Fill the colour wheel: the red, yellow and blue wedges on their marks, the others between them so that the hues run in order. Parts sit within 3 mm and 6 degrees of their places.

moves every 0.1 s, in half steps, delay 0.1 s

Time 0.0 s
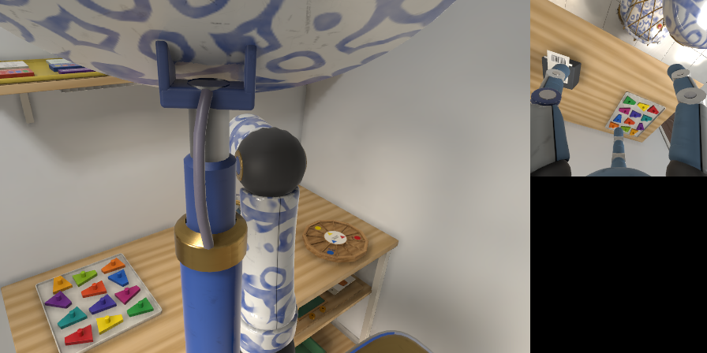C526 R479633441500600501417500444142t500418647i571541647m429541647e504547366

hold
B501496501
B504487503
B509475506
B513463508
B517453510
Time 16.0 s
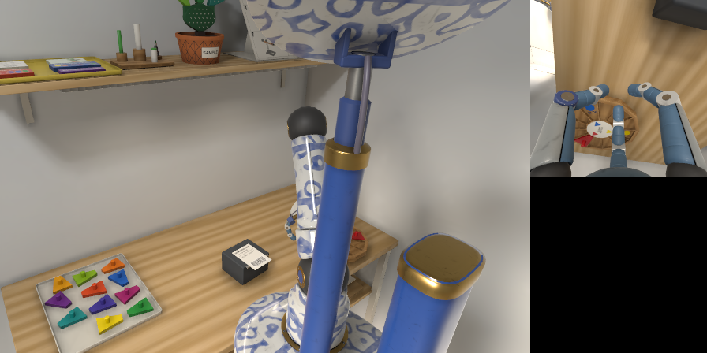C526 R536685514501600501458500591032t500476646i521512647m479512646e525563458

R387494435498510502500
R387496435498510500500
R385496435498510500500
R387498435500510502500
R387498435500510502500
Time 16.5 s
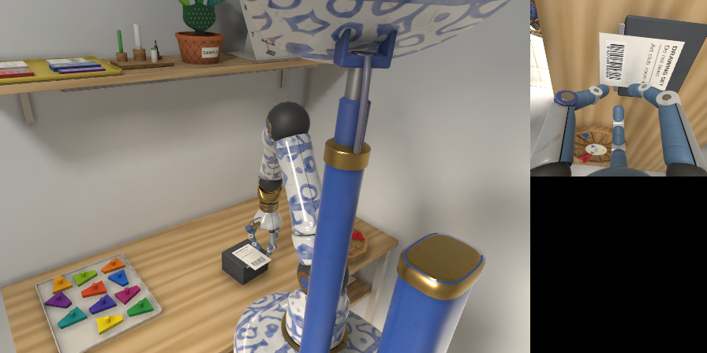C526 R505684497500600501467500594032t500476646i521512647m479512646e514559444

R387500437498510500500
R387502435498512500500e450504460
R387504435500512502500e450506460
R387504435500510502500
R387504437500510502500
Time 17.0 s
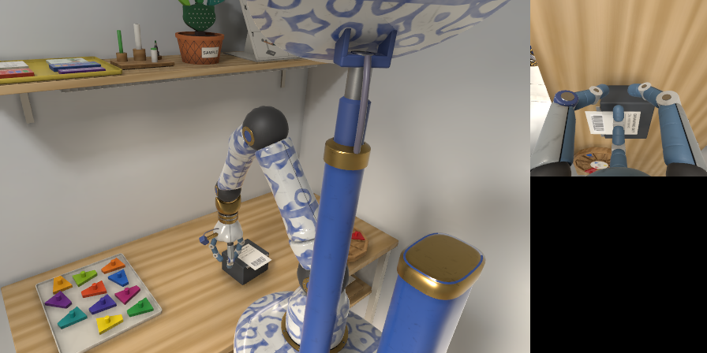C526 R474684480500600500476500597032t500476646i521512647m479512646e501560433

R387506437500510500500
R387508435500510500500
R387510435500510502500
R387510435500510502500
R387510435500510502500
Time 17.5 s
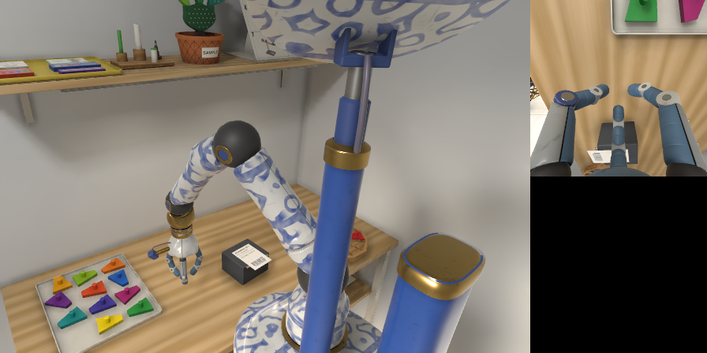C526 R444686462501600500486500599032t500476646i521512647m479512646e486566423

R387514435500510502500
R389514437500510502500
R387516437500510502500
R391518438500510502500
R401524446500510502500
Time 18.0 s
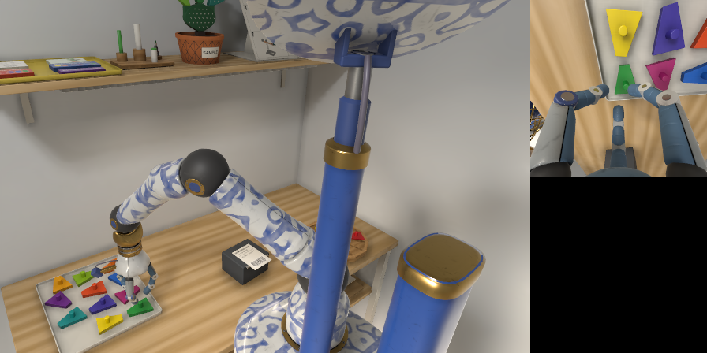C526 R411691443501600500496500600032t500476646i521512647m479512646e472580414

R418530454500508502500
R446528471
R472520487500502502500
R490510498
hold
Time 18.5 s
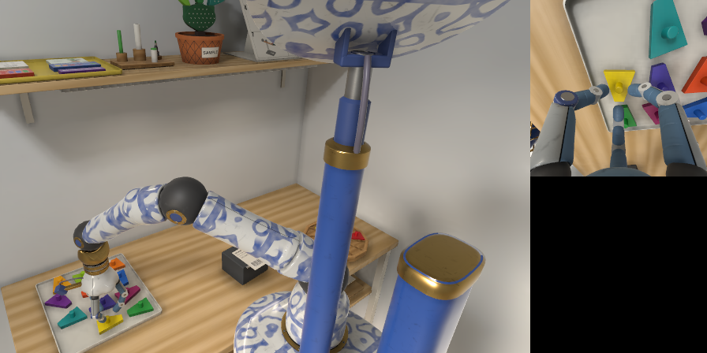C526 R400696438501600500500500600032t500476646i521512647m479512646e464591412

hold
hold
hold
hold
R500510502t500502500i497499500m502499500
R500522502t500504500i495498500m504498500
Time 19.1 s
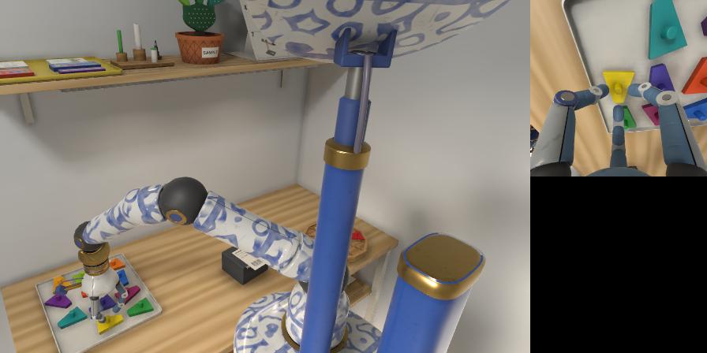C526 R400697438500600500499500600032t500476646i521512647m479512646e464591412

R502526500t500504500
R502522500t500504500i495497500m504498500
R500512500t500504500i495497500m504498500
R500504500t500504500m504498500
Rt500504500i495497499m504498500
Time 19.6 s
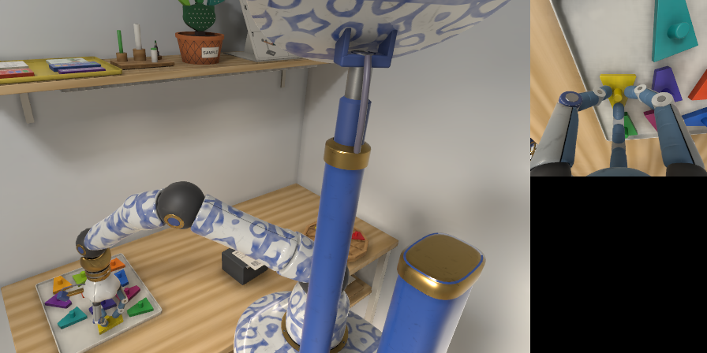C526 R400702438500600500499500600019t500482646i514509647m484509646e463594412

Rt500504500i495497499m504498500
Rt500504500i496497500m504498500
Rt500502500i499499500m504498500
R500492500i499499499m501499499
R500484500t500505497i493495495m507496496
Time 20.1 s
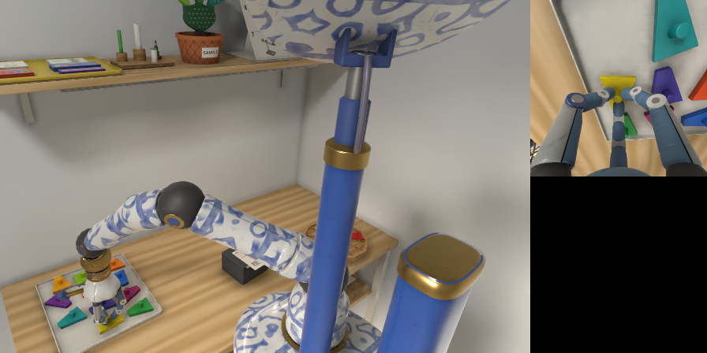C526 R401702438500600500499500600011t500485647i511507647m488507647e463593412

R502464500t500510495i487492492m512493493
R507448505500502500500i488493494m511494494e515470492
R527442521500508500500t500508496i489494494m510494494e525458496
R549446538500512500500i490494494
R576458559500518500500
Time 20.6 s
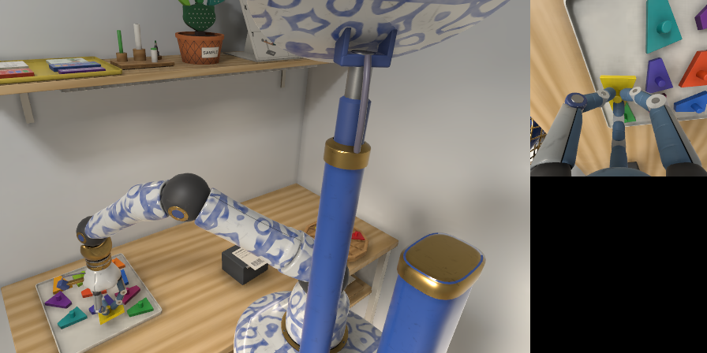C526 R404691441500600500503500600009t500486646i509506646m489506646e469584412

R596472572500524498500t500510495i488493493m511493493
R607480580500526498500t500511495i487492492m513492492
R608482582500526498500t500512494i485491491m515492491
R609484580500526498500
R608486582500526498500
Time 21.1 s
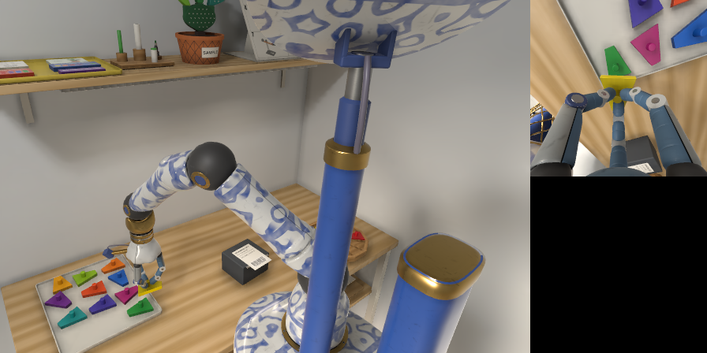C526 R430684461499600500525500597008t500487646i509505646m489506646e482570420

R606488582500526498500
R606488582500526498500
R607490580500526498500
R608492582500528500500
R608494582500528500500e524494540
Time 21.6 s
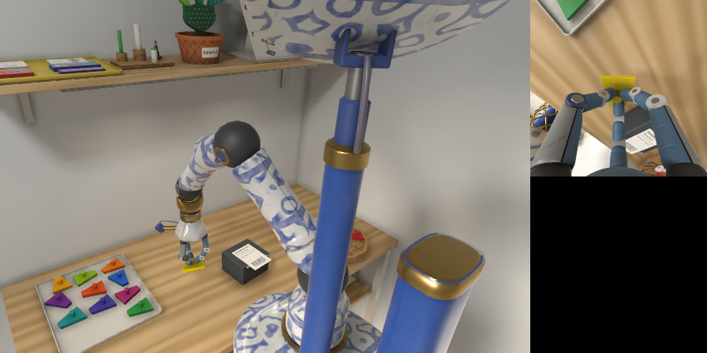C526 R462681485499600500550500587008t500487646i509505646m489506646e492564431

R608496582500526498500e520500542
R607498580500526498500
R606498582500526498500
R606500582500526500500
R606502582500526500500
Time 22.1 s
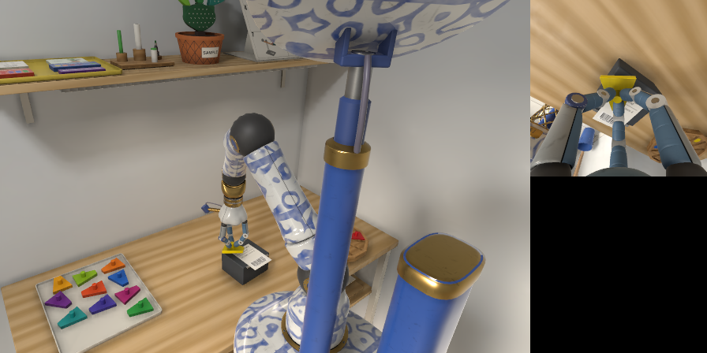C526 R488680504500600500568501574008t500487646i509505646m489506646e499565444

R608504582500526498500
R608506582502526498500
R604508582502526498500
R606508582502526500500
R606510582500526500500
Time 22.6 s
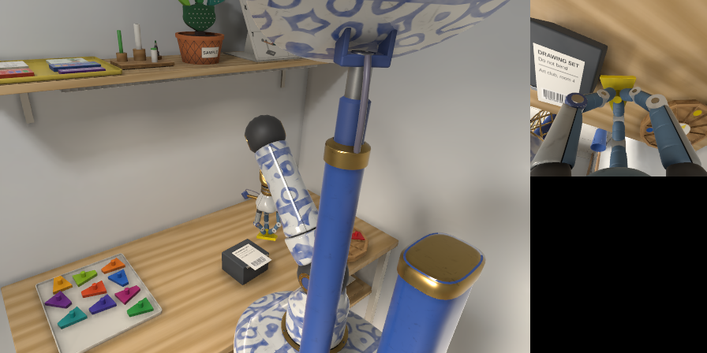C526 R517681526500600499583500555008t500487646i509505646m489506646e507574462

R608510582502526500500
R608514582502526498500i486491491m514491492
R609516580502528498500
R606516582502528500500e558574566
R605518580502526500500
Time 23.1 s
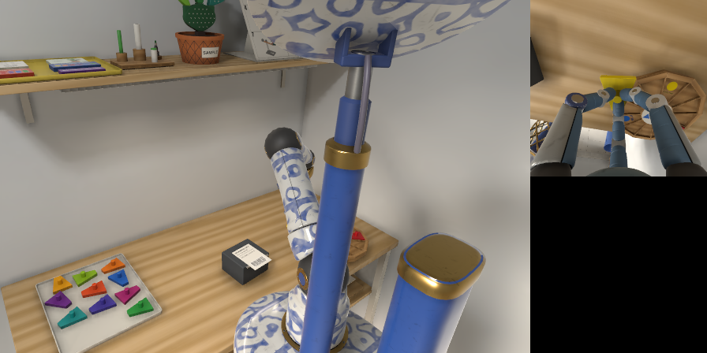C526 R546685547500600499594500533008t500487646i509505646m489506646e521590481

R594520572502522500500
R581522562502520498500
R552532543502514498500
R525540522
R507534509t500510495i489492493m512493493
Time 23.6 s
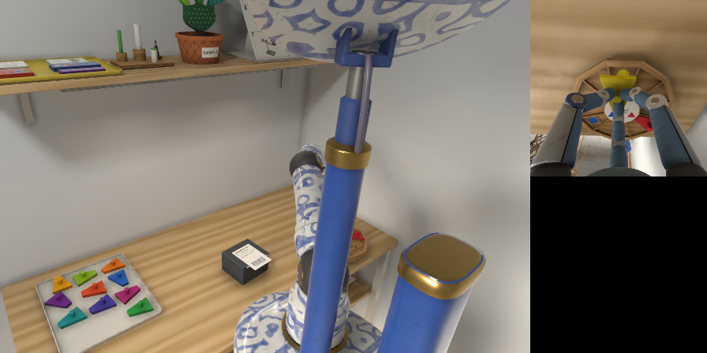C526 R567692563500600499599500516008t500487646i509505646m489506646e537609491

R502524502t500508496i491493494m509494494
R498510502502500500500
Rt500509496
Rm509494495
hold
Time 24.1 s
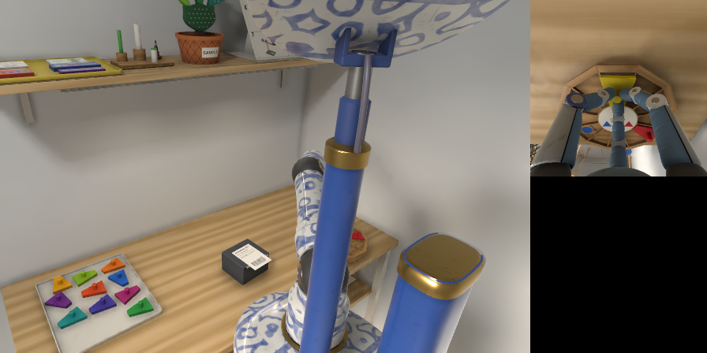C526 R567696563500600500599500516009t500486646i509505646m489506646e537610491

hold
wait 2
R500500500
R498502502500496500500
R496504501
R498504502
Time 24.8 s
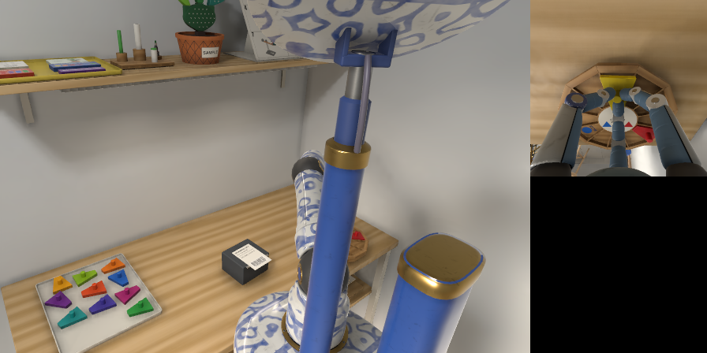C526 R567697564500600500598500518009t500486646i509505646m489506646e537611491

R500506500
R500508498
R500510498
R500510500
R500508500
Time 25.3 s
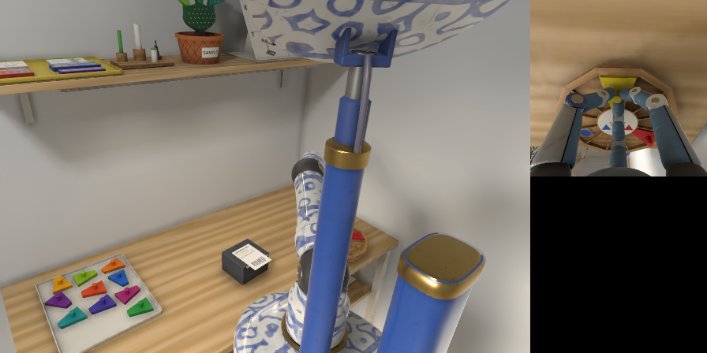C526 R567699564500600500598500518009t500486646i509505646m489506646e537612492

hold
R500500500
Rt500510495i490493494m510494494
hold
Rt500505497i495496497m505497497
R500502500t500499500i500499500m500499500
Ri501500500m499500500
Rt500498500i501501500m499501500
Rt500498500i502501500m498501500
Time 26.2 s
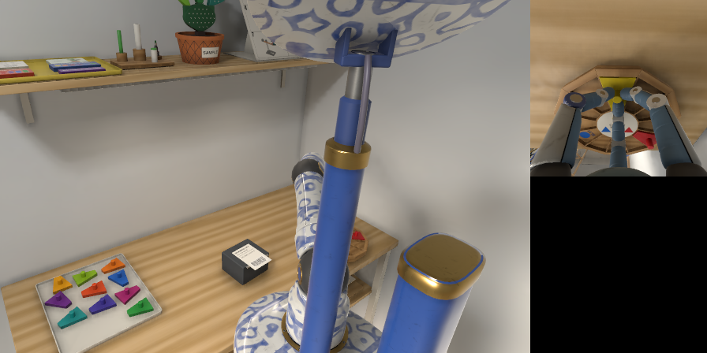C526 R567700564500600500598500518012t500484646i511506646m488507646e537612492

Rt500497500i502501500m498502500
R500496500t500492500i509505500m492504500
R500488500i509505500m493504500
R498476500
R496464497
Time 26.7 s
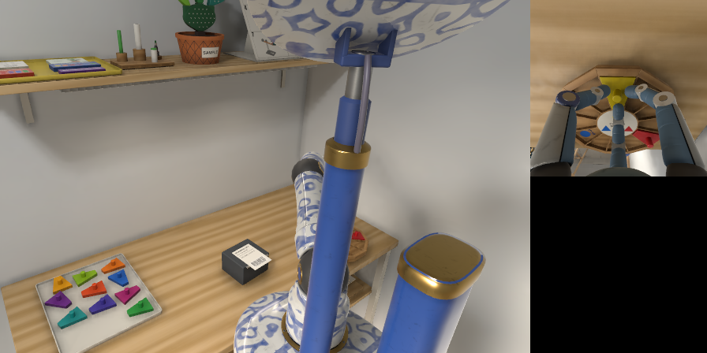C526 R567697564500600500598500518029t500476646i519511646m480511646e537611492

R481462491i502501500
R457470479500498500500
R428478466m499501500
R402480454
R387480445500498502500e414442458
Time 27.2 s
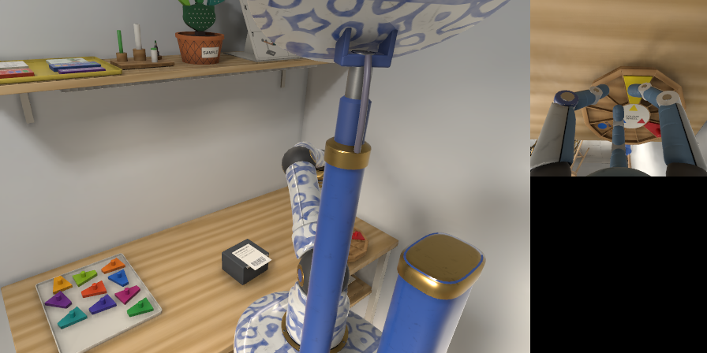C526 R552690557500600501598500519032t500476646i521512646m479512646e525598486

R380482442e417446450
R379484444
R380486442498498500500
R382488442
R378490442498498502500
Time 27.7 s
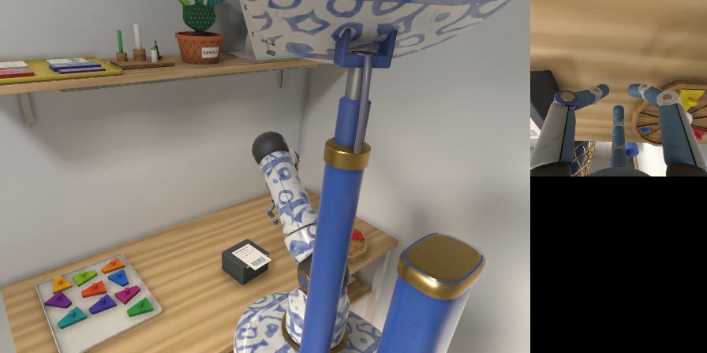C526 R520686542499600501598501520032t500476646i521512646m479512646e505585471

R377490444500498502500
R381492444500498502500
R379494444
R380496442500498502500e446494445
R382498442e448500447
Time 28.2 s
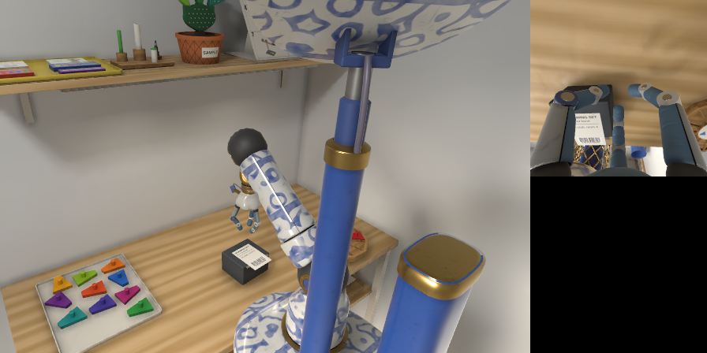C526 R488684527498600501598502522032t500476646i521512646m479512646e490580456

R380500442500496500500
R381502444
R379504444500498502500
R379506444
R379506444500498502500
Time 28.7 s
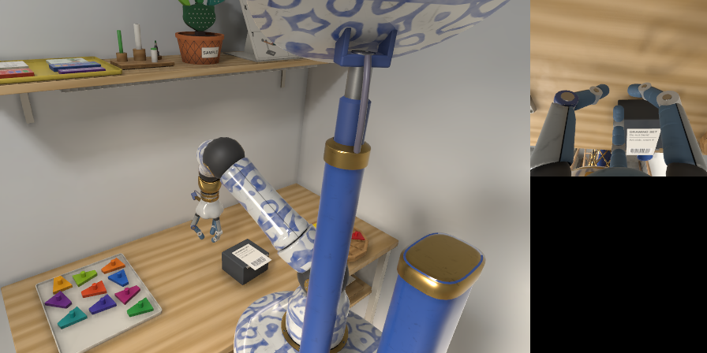C526 R452685510497600502597502524032t500476646i521512646m479512646e479582443

R381508444
R380510442500498502500
R380512442500498502500
R379512444502498502500
R381514444502498502500
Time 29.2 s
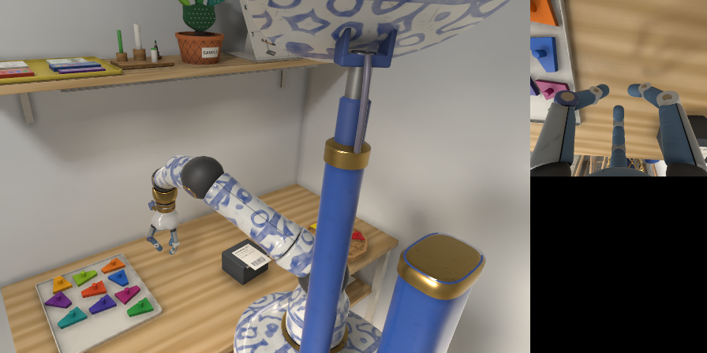C526 R422688496497600502597503526032t500476646i521512646m479512646e468592435

R381518444
R389522450500498502500
R402528456
R428530466499498504500
R456526481
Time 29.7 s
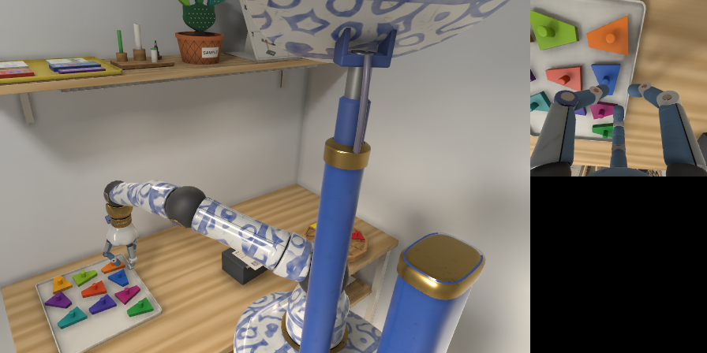C526 R395694483496600502596503527032t500476646i521512646m479512646e460611434

R481516495
hold
hold
hold
hold
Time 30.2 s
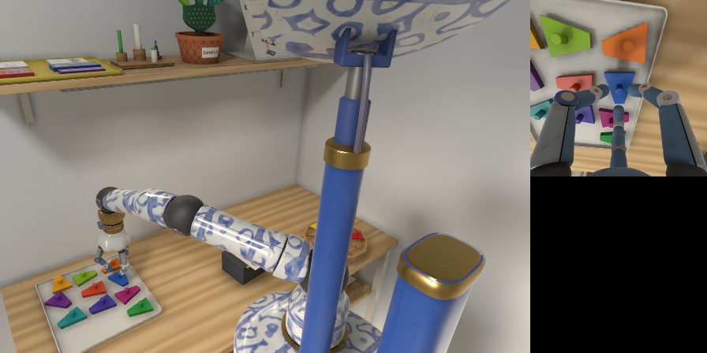C526 R393696483495600502596504527032t500476646i521512646m479512646e460614435

hold
R502512500t500504500i496498500m504498500
R502524500
R500526500t500504500
R500522500t500504500i496498500m504498500
R500514500t500504500i496498500m504498500
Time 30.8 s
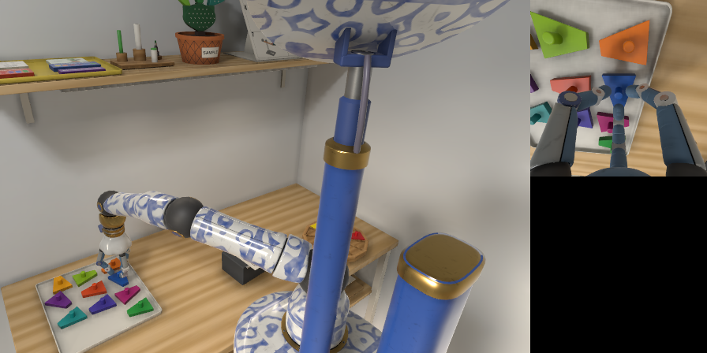C526 R393701483495600502596504527024t500480646i517510646m482510646e459617435

Rt500504500m504498500
Rt500504500i496498500m504498500
Rt500504500i496498500m504498500
Rt500504500i496498500m504497500
Rt500504500i496498500m504497500
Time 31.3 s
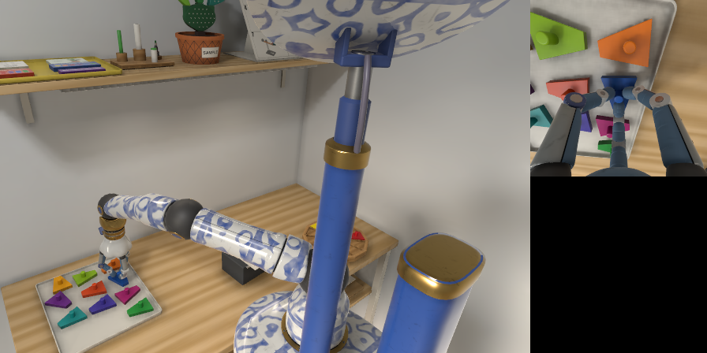C526 R393702483495600502596504527012t500486646i512507647m488508647e459617435

R502494500t500502499i497498498m503498498
R502484500t500506497i491495495m509495495
R502466500t500511493i485491490m514492490
R508450503502498500500t500512493i484491490m516491490
R527442508502490500500e505448481
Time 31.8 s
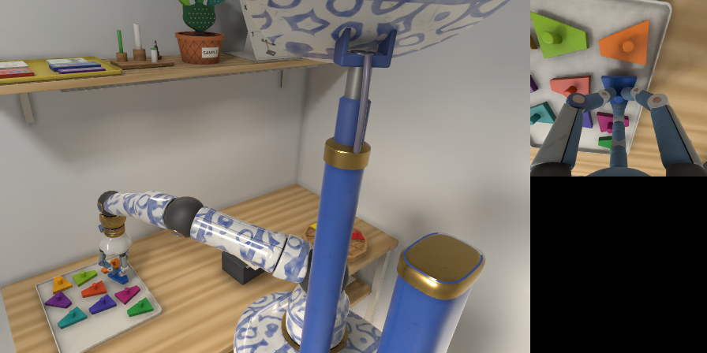C526 R393697483495600502596504528008t500488646i511506646m489506646e460612434

R553444513500482498500i485491491m514492491e516430478
R584456520500474498500e527412482
R609468528500466500500e536406490
R623476530500462500500e545410499
R627480531500460498500
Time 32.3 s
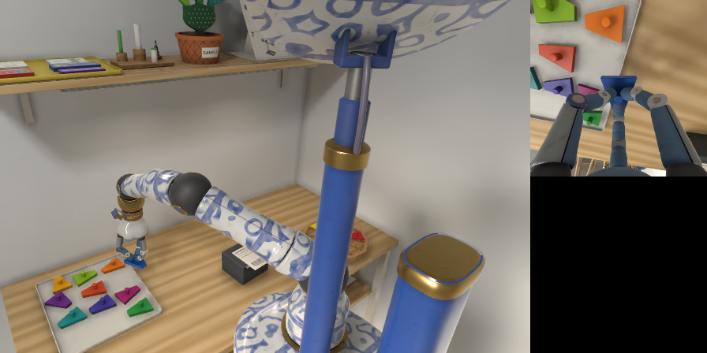C526 R417685489494600502586504551008t500488646i511506646m490506646e468590430

R627484531501460496500
R626486533501458496500
R626488533500458498500
R628488535498460498500
R628490535498460498500
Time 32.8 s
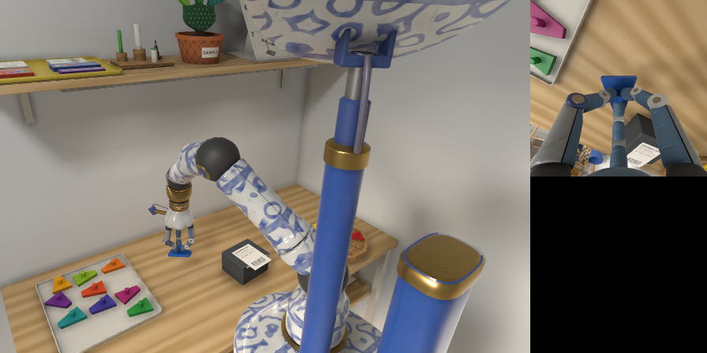C526 R450681497495600500561503579008t500488646i510506646m490506646e484573437

R626492533500460498500
R628494533500460498500
R626496533500460498500
R626498534500460498500
R626500534500460498500
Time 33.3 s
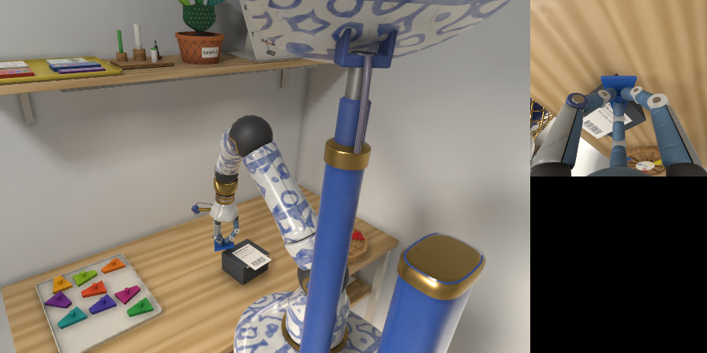C526 R481680505496600499532502595008t500488646i510506646m490506646e501565445

R626502533500460498500
R624504532500460498500
R624506532500460498500e547502536
R624508532500460500500
R624510532500458500500
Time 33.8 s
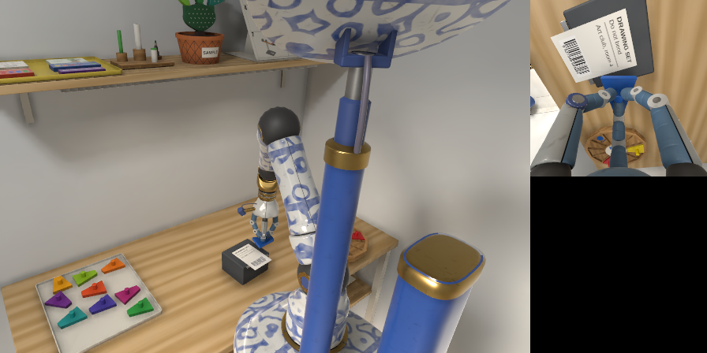C526 R515681513497600498495502600008t500488646i510506646m490506646e515564455

R624512532500458498500
R626514533500460498500
R624516532500460498500
R624516532502460500500
R622518532502462500500
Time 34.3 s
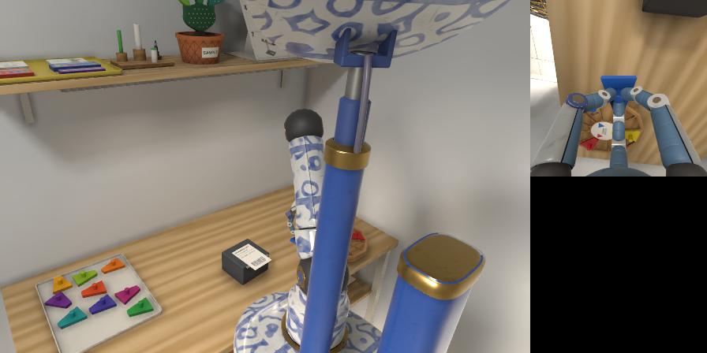C526 R549685522499600496459503591008t500488646i510506646m490506646e533569467

R609522528502466498500
R588526522500472498500
R554534515500482498500
R527538508502490498500
R508532501
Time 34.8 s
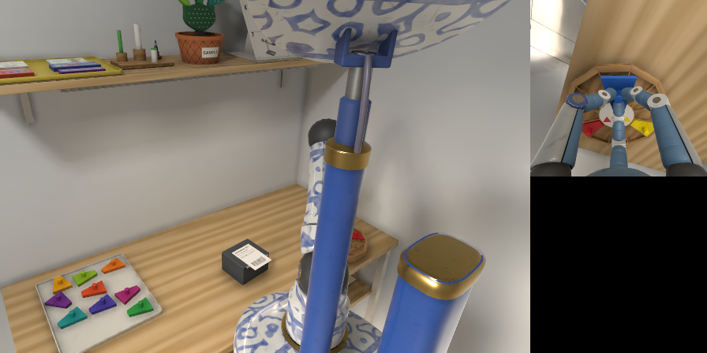C526 R572692527500600496438503578008t500488646i510506646m490506646e545578474

R502522500
R500510500
hold
hold
hold
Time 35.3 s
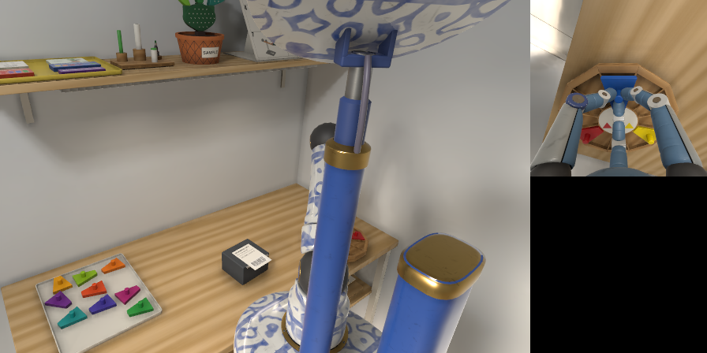C526 R572696528500600497437502577008t500488646i510506646m490506646e545579476

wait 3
R500502498
R502504498
R502506498
R500510498
R498512498
R500510500
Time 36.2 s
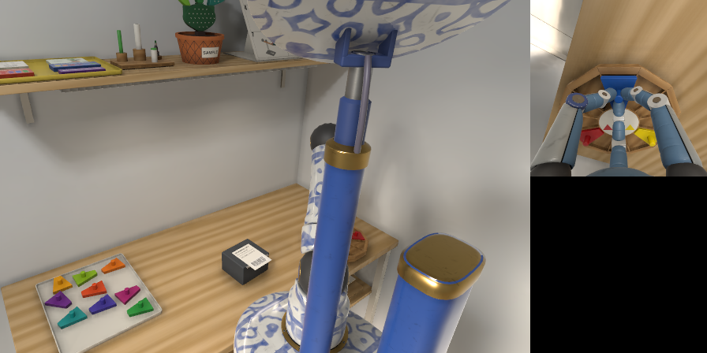C526 R573698527500600497437502577008t500488646i510506646m490506646e545580476

R500508500
R500504500
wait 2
Rt500507497i491494495m509495495
R500502500t500501499i498499499m502499499
Rt500499500i501500500m499500500
Rt500499500i501501500m499501500
Rt500498500i502501500m498501500
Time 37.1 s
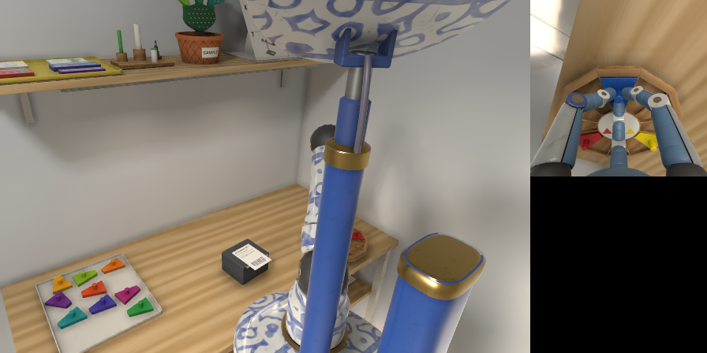C526 R573700527500600497437502577011t500486646i512507646m488507646e546581477

R500500500t500498500i502501500m498501500
R500494500t500492500i507504500m493504500
R500484500t500491500i508504500m493504500
R498470500500502500500m494504500
R492460497t500497501m496502501
